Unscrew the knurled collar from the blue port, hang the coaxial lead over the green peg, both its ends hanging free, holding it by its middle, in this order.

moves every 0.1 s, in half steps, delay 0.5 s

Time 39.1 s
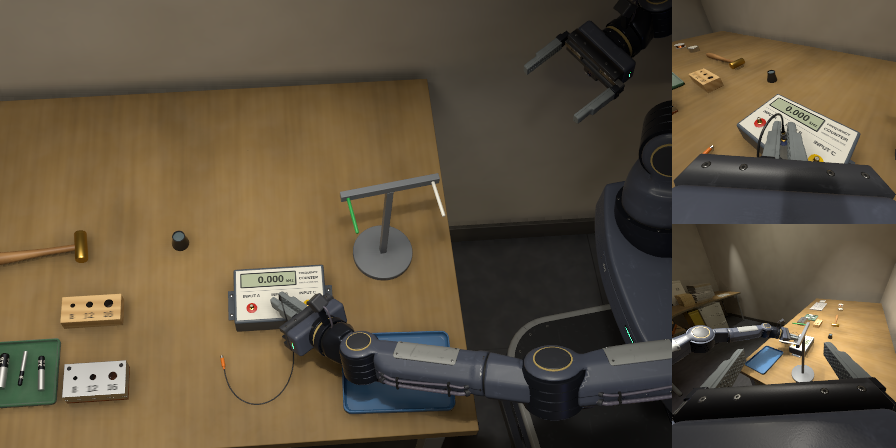C561 R586809480421522443441499581110e699770480 L473891425436542564574512566008e583843368

L500498496518422500500
L502498496516432500500
L502498498514446502500
L504498498512464502510
L504500500508482502509
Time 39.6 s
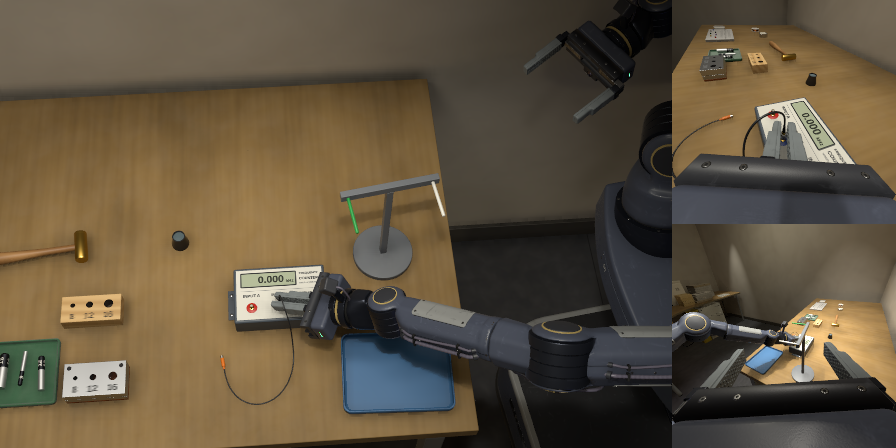C561 R586809480421522443441499581110e699770480 L472891424412543522524500597008e583827377

hold
hold
hold
hold
L500496500498510500500
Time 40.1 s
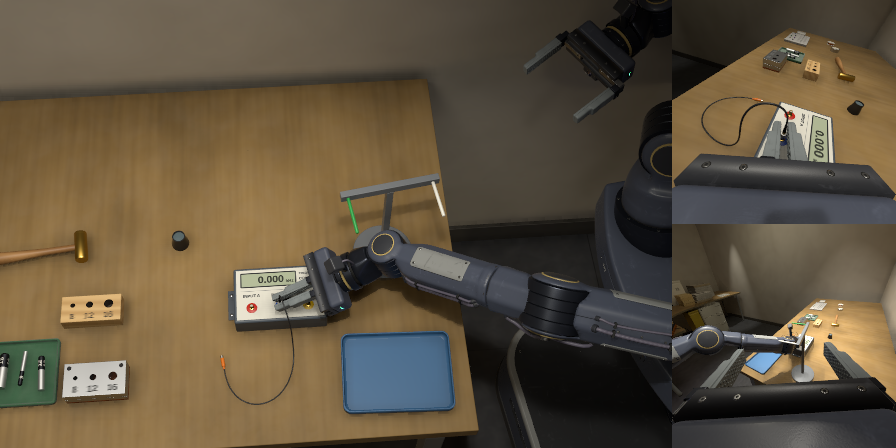C561 R586809480421522443441499581110e699770480 L472891423413542476469489595008e585836398

L498496502494528498500
L498496502490548498500
L500496502488562498500
L502498504486572498500
L504500506484580500500
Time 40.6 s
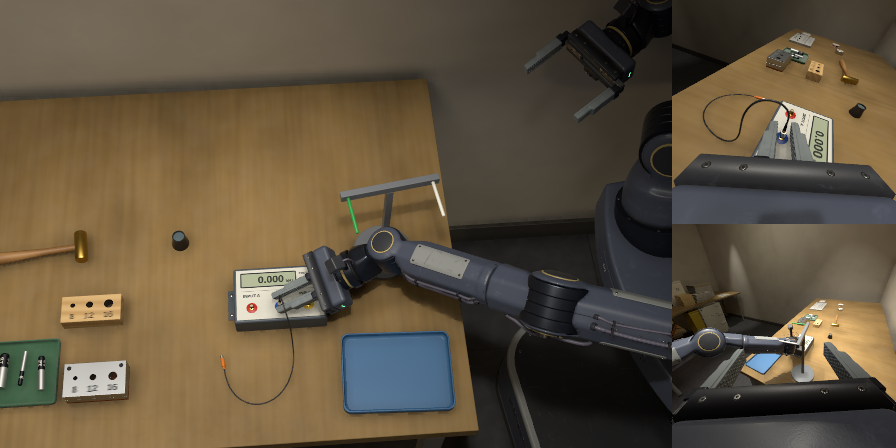C561 R586809480421522443441499581110e699770480 L472891423413542475467488594017e585836399

L506502508484584504500
L506498504486582508500
L506498500488570510500
L504498498492558510500
L506498500496540506483
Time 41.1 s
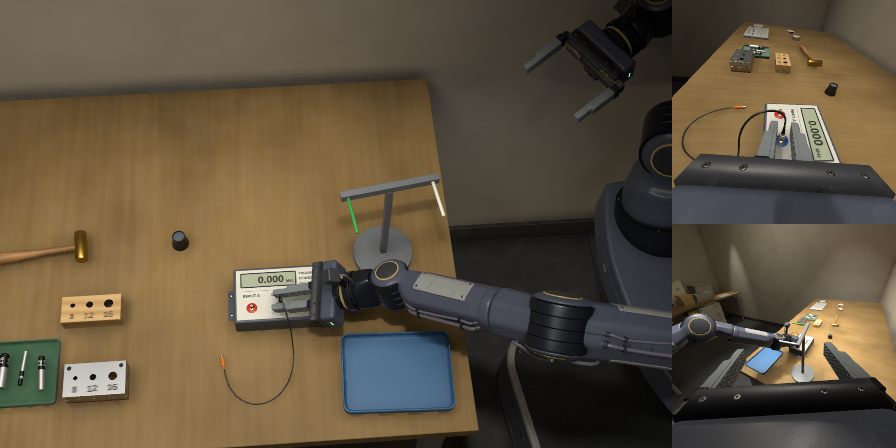C561 R586809480421522443441499581110e699770480 L471890424410543511511498599017e583826384

hold
L502496500500504502500
hold
hold
hold
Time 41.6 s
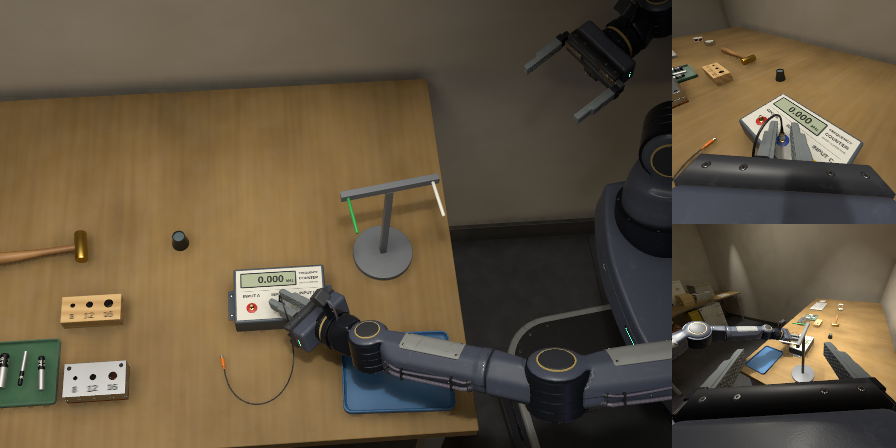C561 R586809480421522443441499581110e699770480 L472891426432543560570511571017e583841368

L502498500502490498500
L500498500504474496500
L498498498508454494500
L498498498510438494500
L498498498514428494500
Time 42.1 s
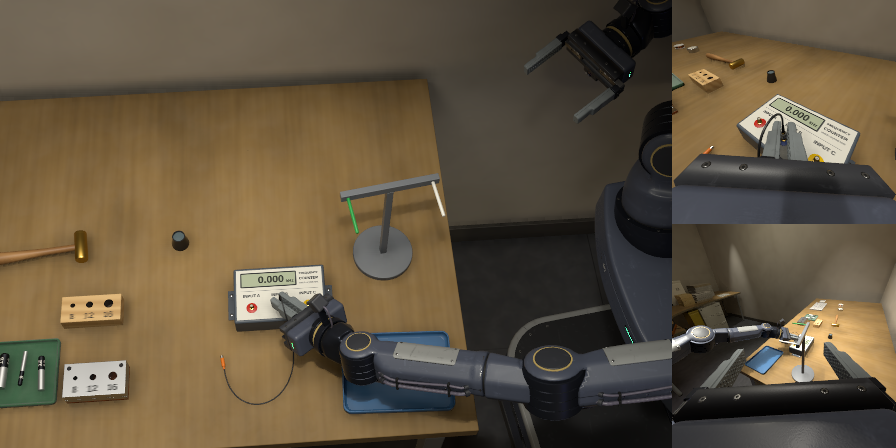C561 R586809480421522443441499581110e699770480 L473891425436542565575513565008e583844369

L500498498518422494500e500440602
L500498496520420496500
L500498496518424500500
L502498498516434502500
L502498498514444502500
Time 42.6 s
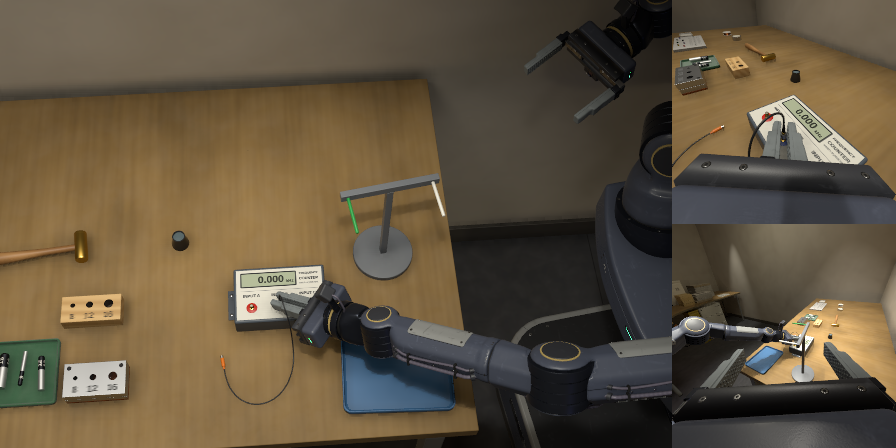C561 R586809480421522443441499581110e699770480 L472891425418542539545505589008e583834368

L504500500512464502500
L502500500508484500500
L502500502504496500500
hold
hold
